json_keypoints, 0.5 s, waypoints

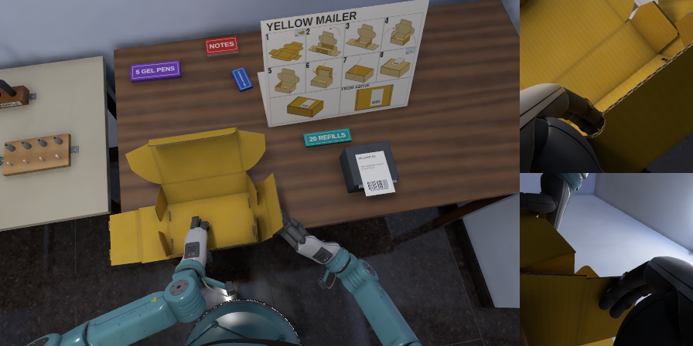R 386 -196 843, 87 41 -28, 0 56 83, 55, tips 15 12 124, 21 81 125, 4 83 125. L 378 14 790, 17 -11 -98, -98 0 -18, 68, tips 16 -2 126, 21 -83 125, 4 -89 123. Base. Camera 209 -88 1736, 33 -7 -94, -17 -99 1
{"right": {"points": [281.9, -244.8, 876.0, 386.4, -216.8, 811.8, 386.3, -174.8, 873.7], "thumb": [15.2, 11.9, 124.1], "index": [21.0, 80.8, 125.2], "middle": [3.8, 82.6, 125.1]}, "left": {"points": [356.7, 27.0, 907.0, 334.1, 14.0, 781.7, 421.2, 13.6, 797.3], "thumb": [15.8, -2.4, 125.9], "index": [21.3, -83.2, 125.3], "middle": [4.2, -88.6, 123.2]}, "base": [0.0, 0.0, 0.000]}

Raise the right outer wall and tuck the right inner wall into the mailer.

{"right": {"points": [317.3, -228.2, 902.8, 397.4, -160.5, 833.3, 397.3, -131.2, 902.6], "thumb": [15.3, 12.0, 124.1], "index": [21.0, 82.6, 125.2], "middle": [3.8, 81.6, 125.1]}, "left": {"points": [359.1, 28.5, 896.6, 333.0, 15.4, 772.7, 417.1, 14.9, 784.1], "thumb": [15.7, -2.6, 125.9], "index": [21.2, -80.0, 125.3], "middle": [4.2, -86.5, 125.2]}}
